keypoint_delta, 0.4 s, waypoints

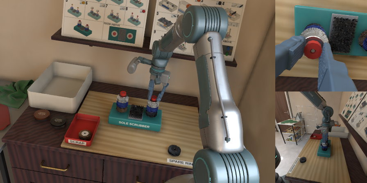R 143 683 1036, -5 100 1, -95 -5 30, 27. Camera 855, 6 54 84, 99 -11 0

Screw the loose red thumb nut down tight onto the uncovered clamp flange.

R503501502491500474520498543
